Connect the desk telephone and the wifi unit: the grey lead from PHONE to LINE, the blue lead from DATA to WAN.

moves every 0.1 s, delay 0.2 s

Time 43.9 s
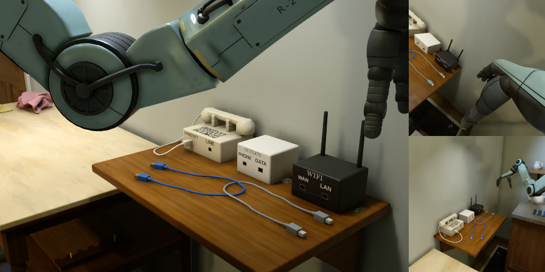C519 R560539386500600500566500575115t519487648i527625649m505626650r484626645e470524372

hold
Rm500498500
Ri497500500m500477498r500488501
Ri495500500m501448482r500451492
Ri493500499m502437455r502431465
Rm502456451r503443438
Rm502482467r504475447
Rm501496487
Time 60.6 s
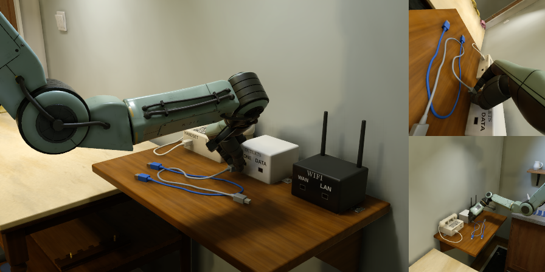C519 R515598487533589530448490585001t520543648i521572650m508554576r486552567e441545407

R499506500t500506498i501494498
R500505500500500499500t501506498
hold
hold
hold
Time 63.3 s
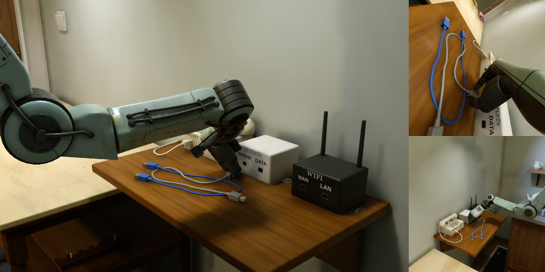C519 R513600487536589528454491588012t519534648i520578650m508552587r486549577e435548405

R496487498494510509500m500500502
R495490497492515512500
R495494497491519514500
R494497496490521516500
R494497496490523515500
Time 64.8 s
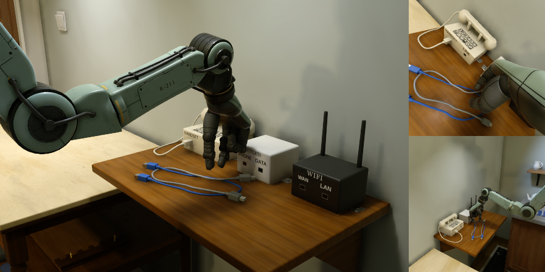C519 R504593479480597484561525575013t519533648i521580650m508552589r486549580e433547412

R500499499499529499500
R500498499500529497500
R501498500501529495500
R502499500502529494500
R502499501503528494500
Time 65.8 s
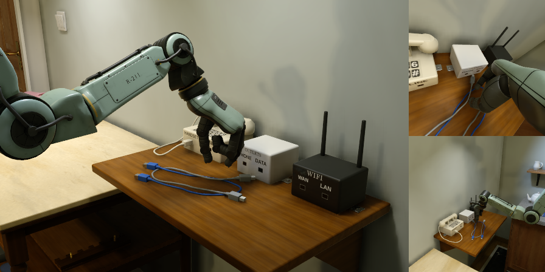C519 R506591480490598515596513477013t519533648i521580650m508552589r486549580e423550414

R503501504510524487500
R504502505510522487500
R504504505510520488500
R504507505508515490500
R505510505505510493500
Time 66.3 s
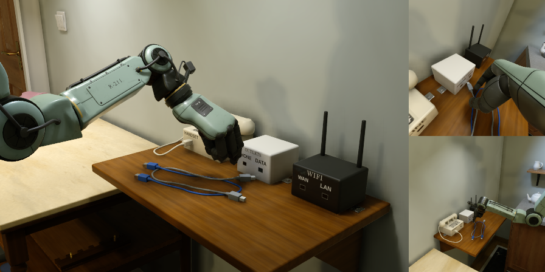C519 R510591483527592530574501433013t519533648i521580650m508552589r486549580e418551415

R504509503503505497500
R502507502
R501504500
hold
R500500500
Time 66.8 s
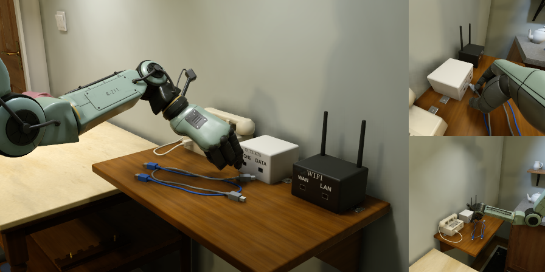C519 R512595485538587533565500424013t519533648i521580650m508552589r486549580e418550417

hold
R500500500500501500500
R502500499500505500500
R504501498500509500500
R507502497500513500500
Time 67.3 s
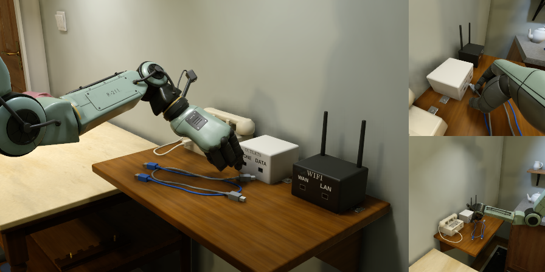C519 R512595485539587532564500423013t519533648i521580650m508552589r486549580e418550417

R508503496499517500500
R509503496499519500500
R509502496500518500500
R508504496500515500500
R506507497500512501500t500501500i500499500
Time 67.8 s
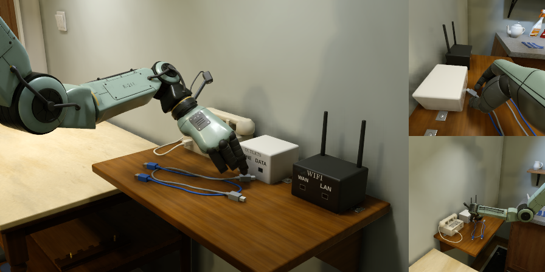C519 R517597483547586519538500408013t519533648i521580650m508552589r486549580e425544427

R503509499500507501500t500503500i500497500
R501510500t500501500i500499500
R500508500t500503500i500497500
R500504500i500497499
Rt500508498i501491498m500500497r500500497
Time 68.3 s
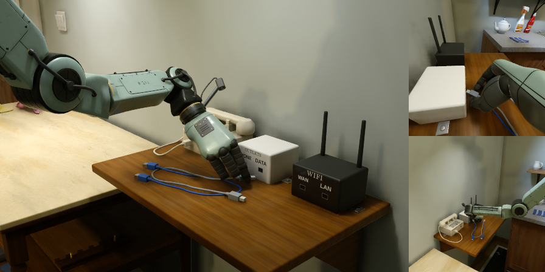C519 R519601481549587512524500403011t520535648i521578650m508552590r486549580e431537435

Rt501515496i502486496m500500496r500500496
Rt501512497m500500496
Rt500513496i502488496m500500496r500500497
Rm500500496r500500497
Rt500513496i502487496m500500496r500501497
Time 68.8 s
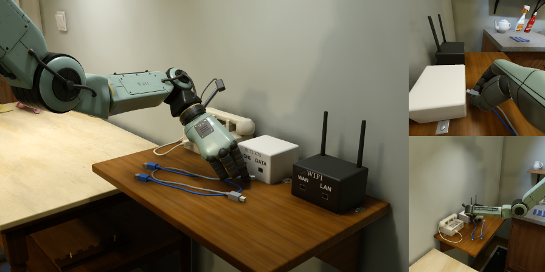C519 R519602482548587512524500403002t521541648i521571649m508552585r486549576e431537435

Rm500500496r500501497
Rm500500496r500501497
hold
Rt500514496m500501497r500501497
hold
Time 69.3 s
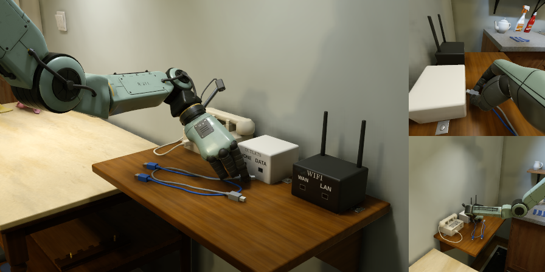C519 R519602481549587512524500403002t521541647i521571649m508553579r486550571e431537435

hold
R499500499
R498498498
R497495498500498500500t501510497i502489496m500500499r500501499
R497493499500495499500t501505499i501494498
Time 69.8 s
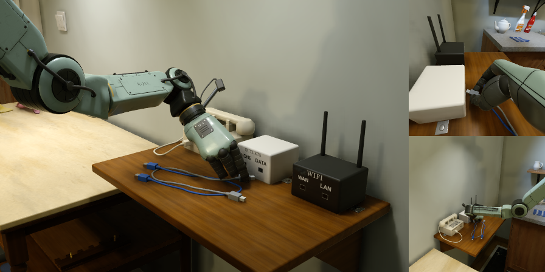C519 R519602481548587512524500403002t519542647i521571649m508554576r486551568e431538434

R495494500500491499500t502503499i501496499
R495494501500488499500
R495495501500485499500t501505499i500495499
R496497502500484498500t501504499
R496497502500484498500t501506498i501493498
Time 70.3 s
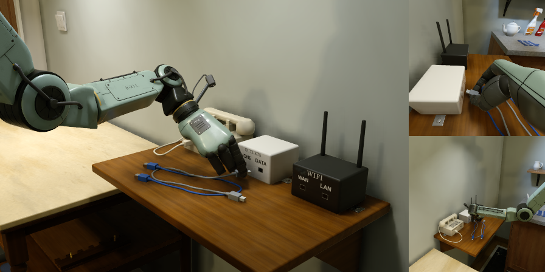C519 R516598481547586520539500408003t520540648i522572649m508554575r486552567e426543428

R496496502501484499500t501508498i501492497
R496497502501485499500t501506499i501494498
R497498502500487498500t501505499
R499499502500491498500t501504499i501496499
R500499502500494499500
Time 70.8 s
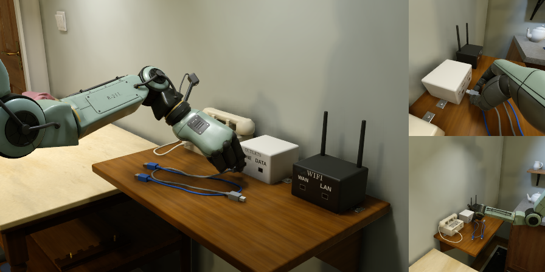C519 R514597483540585533565499424003t520540648i521571649m508554575r486552567e418550416

Rt501506499i501495499
R500500500501499500500
R500501500
Ri501493498
hold
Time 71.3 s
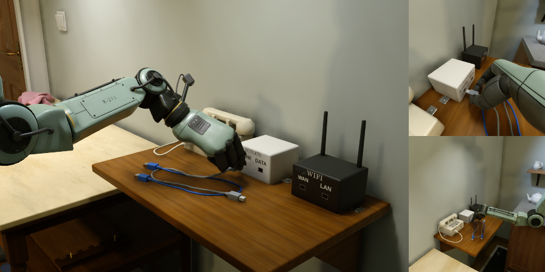C519 R514596484539585537571498429003t520541648i522572650m508554575r486552567e416552413

hold
R501499500500501501500
R501499501500502501500
R502499502501502501500
R503499502501502501500
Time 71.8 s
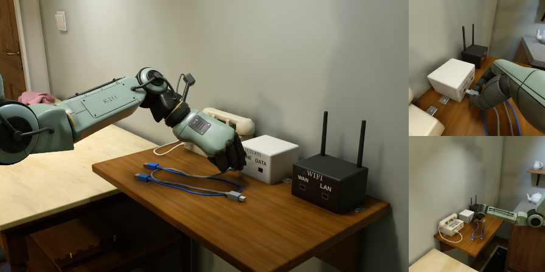C519 R514596484538585537570499429003t520541648i522572650m508554575r486552567e416552413

R504499503
R504500503
R504500502
R503500502
R502500502t503508498i501492498
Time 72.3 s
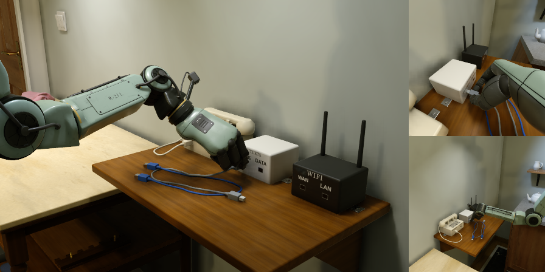C519 R516596485538585536568500427003t520541648i522572650m508554575r486552567e418551415

Rt503510497i501490497
Rt503512496i501488496
Rt503514496i502487496
R501500502500501500500t504518494i503482494m500500501
R502500503500503500500t505526490i505474489
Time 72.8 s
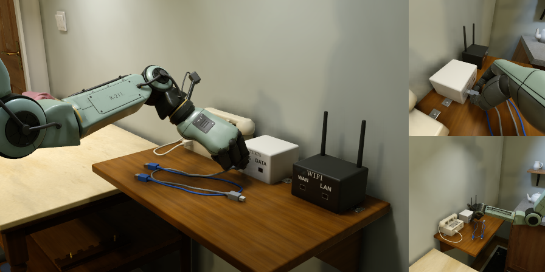C519 R516596486538585536568500427002t520541648i521571649m508554575r486552567e419550416

R502500504501505499500t505527489i505473488
R503501506501507499500t505527489i505473488
R503501508501509499500
R505501509502509498500m500501500
R506502509502507498500
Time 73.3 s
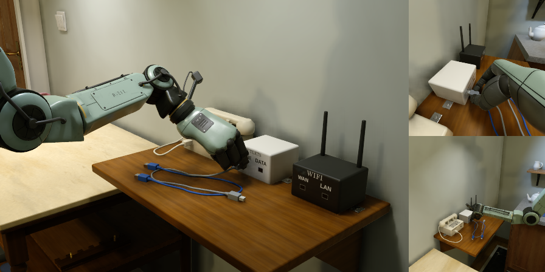C519 R516596487542584533561500421001t518543648i521571649m508554576r486552567e420549419

R507501509501506498500
R506502509501504499500t508525490
R505501507501502500500
Rt506525490
hold
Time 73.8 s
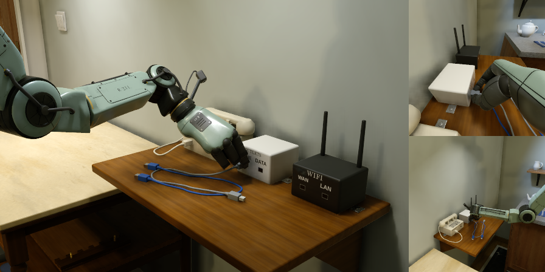C519 R518596488548583529551500414000t516544647i521572650m508554576r486552567e423545425

hold
R503502502500492501500
R501501498499485502500
R500500496498485502500
R499500496498488501500t504520493i504478492
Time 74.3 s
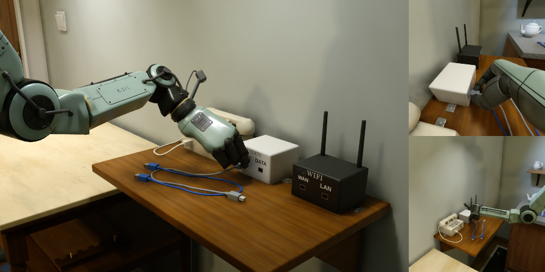C519 R517596488545583532557501418000t517544647i521572650m508554576r486552567e423546424

R500500498499493500500t500507498i501493498
R501500500t498501499i500501500
R501499501t498501499
Rt498501499i500501500
Rt499500500
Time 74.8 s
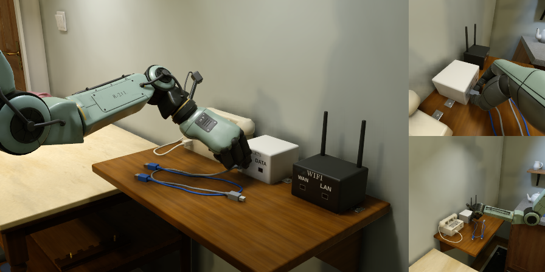C519 R517596487539585536568500427003t518541648i521573650m508554576r486552567e420549418

Rt499498500i499502500
Rt500494500i499505500m500499503r500499503
Rt501493501i499505500m500499504r500497507
Rt502495501i500503500m500499508r501497508
Rm500500506r500498507
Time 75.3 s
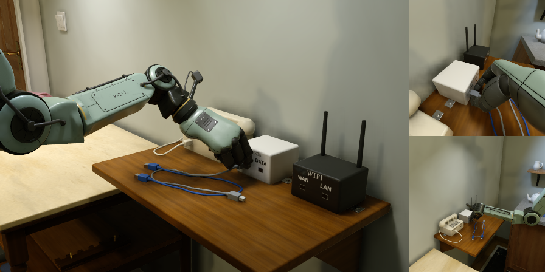C519 R518596487539585536568500427009t517537648i520578650m508554578r486551569e420549418

Rm500502505r500500505
Rm500500503
Rm500500503r500500502
hold
Rm500500502
R499497500
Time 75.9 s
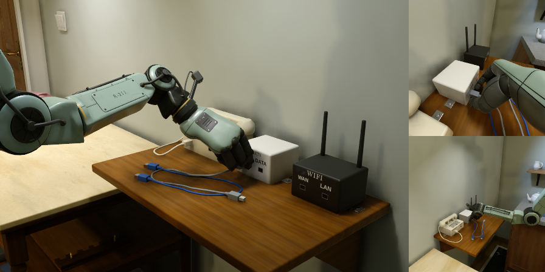C519 R518596487539585536568500427014t519533648i521580650m508554587r486548579e420549418

R499494499t501499500m500499501
R498490497500502501500m500499501
R497489494500504501500
R497490492500508500500
R496495489500512500500
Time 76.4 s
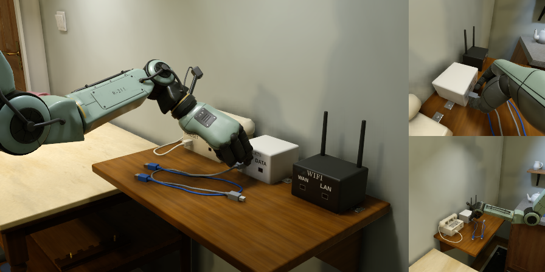C519 R517592486539585536567500425014t520533648i521579650m508553589r486548580e420549417

R497498488500514500500
R498501486499516501500
R498503485499518501500
R498504486499518501500
R498503486500517501500
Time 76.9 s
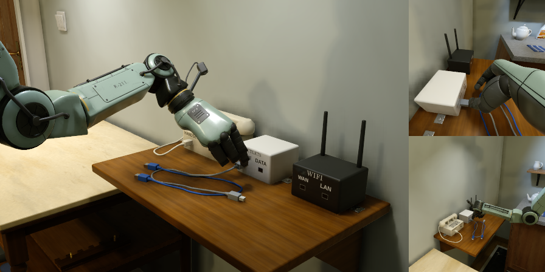C519 R516591479546585524546501411014t520532648i521579650m508552589r486548580e421548420

R498503485500517501500
R498503485499517501500
R498503486499517501500
R499503486500517501500
R499503486500518501500
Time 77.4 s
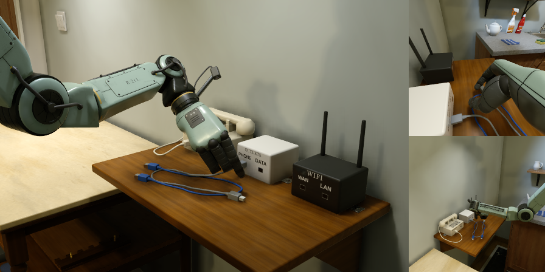C519 R515593470551586508514501401014t520532648i521579650m508552589r486548580e426544426

R499503485499518501500
R499503486499517501500
R499503487500515501500
R499502489500513501500
R499501492500509501500
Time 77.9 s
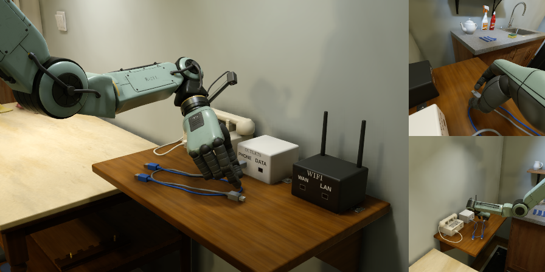C519 R514594461550586490481500402014t520532648i521579650m508552589r486548580e433539431

R499500495500505501500
R500500498500503501500
hold
R500500500
hold
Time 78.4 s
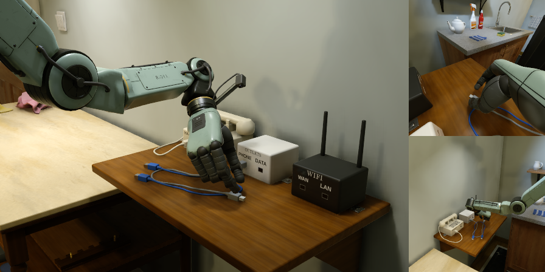C519 R514595458547587484468500405014t520532648i521579650m508552589r486548580e437535433

R500501500
R500504500
R501508499
R501512499500499500500
R500513499
R498510500
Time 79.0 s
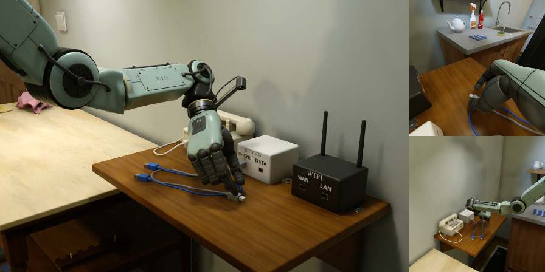C519 R514597458547587484468500405014t520532648i521579650m508552589r486548580e438535433

R497505502t500501500i500499500
R495502503t500503499i500497499
R495501504t500501500i500499500
R496501503t500504500i500497500
R498502501
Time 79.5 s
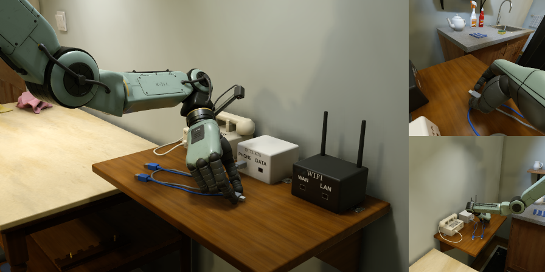C519 R513601458547587484469500405013t520533648i521578650m508552589r486548580e437535434

Ri500497500
Rt499504499i500496499m500500499r500500499
Rt499509498i501491498m500500496r500500497
Rt500515496i502486496r500500496
R500501499t500515495i502486495m500500496r500500496
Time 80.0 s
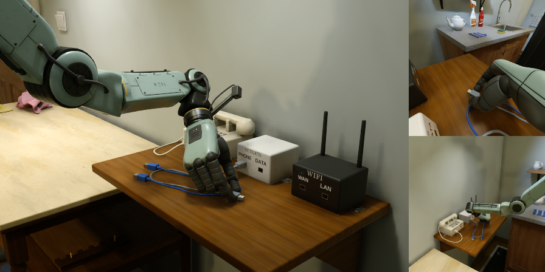C519 R512602459547587485469500405008t521536648i521574650m508552589r486548579e437535434

Rt500515496m500500496r500500497
Rm500500496r500500497
Rt500514496i502487496m500500496r500501497
Rt500515496m500500496r500501497
Rt500515495i502486495m500500496r500501497
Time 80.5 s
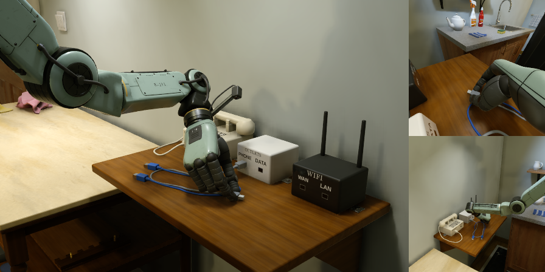C519 R512602459547587485469500405002t521541648i522570649m509553582r486548574e437535434

hold
Rt500515495i502485495m500501498r500501497
hold
hold
R500498500m500501499r500501499
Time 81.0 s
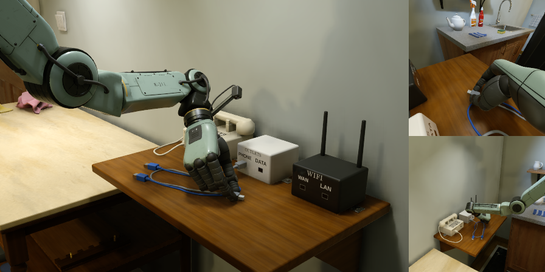C519 R512602459547587485469500405002t521541648i521571649m509553577r486550568e437535434

R500494500499498500500
R499486503500495499500t501513496i502487496
R497480506500492499500t501507498i501493498
R495478510500488500500t501506499
R493480516500485500500t501508498i501491497
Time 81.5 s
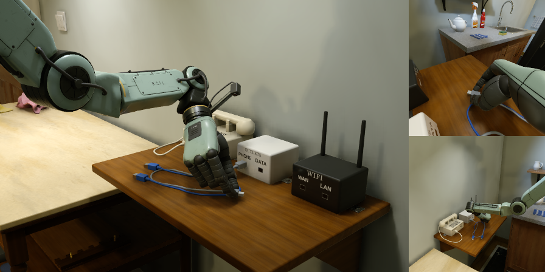C519 R512599459548587486472500404002t519541648i521571649m509555576r486551567e435537433

R491486522499483499500t502511497i502490497
R489493527499482498500t502513496i502488496
R488497531500482499500t502514496i502486496
R487498532500482499500t502512496i502488496
R487498532500482499500t501506498i501493498
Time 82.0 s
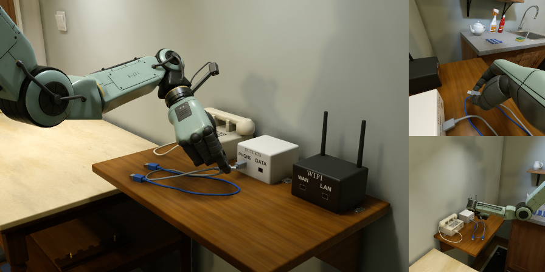C519 R507590470551586500501500400002t519541648i522571650m509555576r486551567e426542430

R487498531500482499500
R488499531500481499500t501506499i500494498
R488499531501481499500t502508498i501493498
R487499531501482499500t502510497i502491497
R488499530500483500500t502512496i502489496
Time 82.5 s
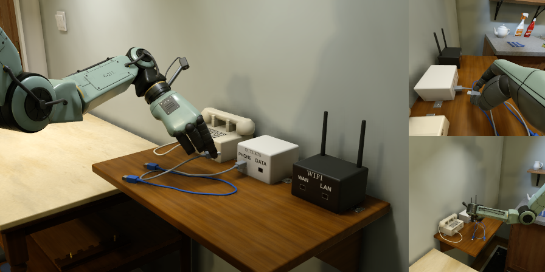C519 R500589489549586517536499407003t519540648i521571650m509555576r486551567e418545430

R491503527500484500500t502513496i502487495
R494507523501486499500t502515496i502486495
R497513517501489500500t502515495i502485495
R501515511501493500500
R502513507501496500500t503515495
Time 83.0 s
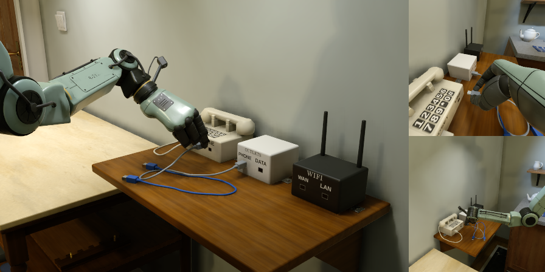C519 R494590505542585532563498422002t519541648i522571649m509555576r486551567e414546429

R502510504500497500500
R501505502t503512497i502487496
R500502501t502507499i501492498
Rt502505499i501494498
hold
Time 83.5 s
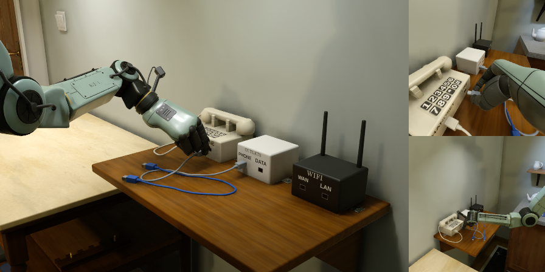C519 R494596509539585535569498428002t519542648i521571650m509555576r486551567e414546430

hold
R501499500501503501500
R502499501502506501500
R502499502501508501500
R502499502501507502500
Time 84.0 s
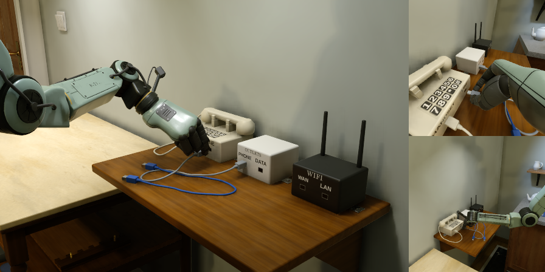C519 R494596509539585535568499427003t519541648i521571650m509555576r486551567e415545430

R501499501501504501500t501507498i501493498
Rt501506498i501494498
hold
hold
hold
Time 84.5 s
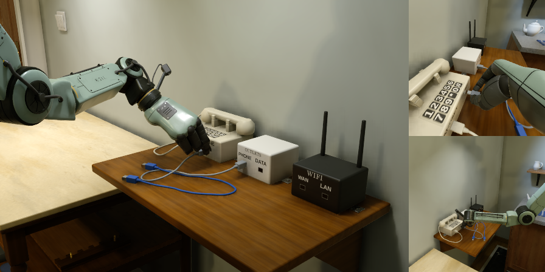C519 R495596510541585533561502421003t519541648i521571650m509555576r486551567e416543434

R501500500500500501500
R501500500501500502500
R501500501501501502500
R502500501501501502500
R503500503
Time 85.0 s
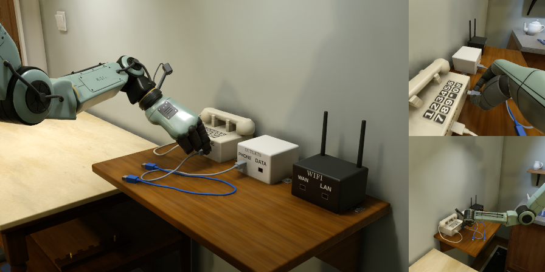C519 R495596510539585534561503421003t519541648i522571650m509555576r486551567e417543434

R504500503
R503500503
R503500503
Rt503508498i501492498
Rt503510497i501490497
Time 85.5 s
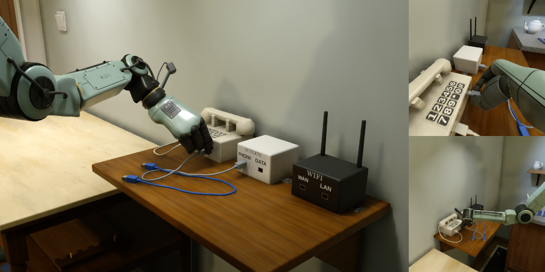C519 R496596511538586534560505420003t518541648i522572649m509555576r486551567e418541436

Rt504511497i502489497
Rt504513496i502487496
Rt504517495i503482494r500500501
R502500503500502500500t505526490i504474489
R502500504500505500500t505527490i505473489
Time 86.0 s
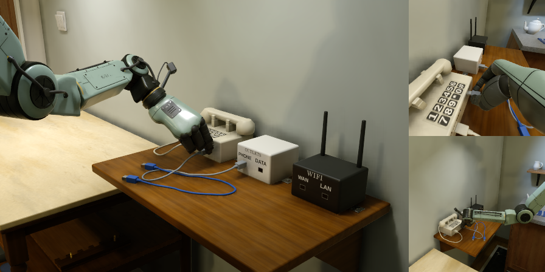C519 R497596511538586534560505420002t518542648i521571650m509555576r486551567e418541436

R503501506501507499500t506527489i505473488
R504501508501509498500r500500499
R504502509501509498500i505472488
R506501510502507499500
R507501510502505499500t509523491
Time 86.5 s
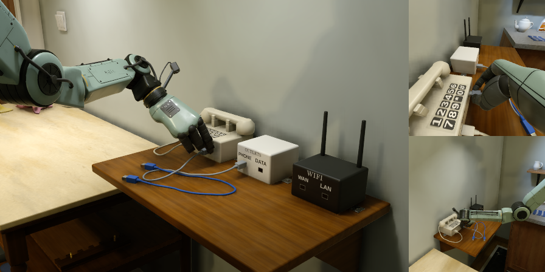C519 R497596512544585529549504413000t516545646i524572650m509555576r486551567e420537442

R507502509502504499500
Rt507524491
R505502506501501500500
hold
hold
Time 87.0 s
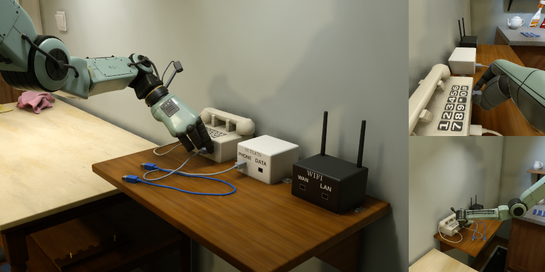C519 R498596514548584527541506409000t514545646i521573650m509554576r486551567e422531449

hold
R503502502500492501500
R501502498499485502500
R500501496498485502500
R499500496498488501500t505522492i505475490
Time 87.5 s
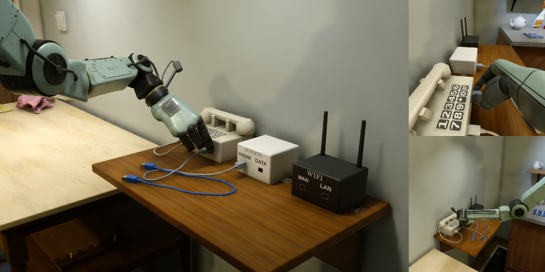C519 R498596514544585530548506412000t516545647i521572650m509554576r486551567e422533446

R499500498499493500500t501510497i502490497
R501500500500497500500t498501499i499501500
hold
R501500501t498501499i499501500
Rt499501500
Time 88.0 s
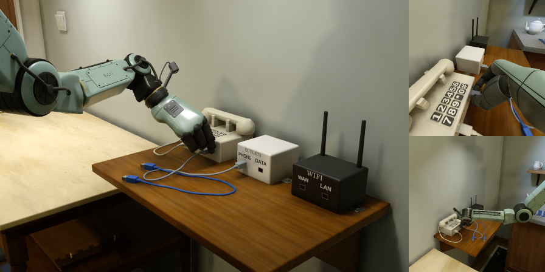C519 R498596513538586534560505420003t517542648i522573650m509554576r486551567e419540438

Rt499499500i499502500
Rt500494500i499506500m500499502r500499502
Rt501492500i499506499m500501505r500498506
Rt503494501i500503500m499500506r500498509
Rm499498509r500498508
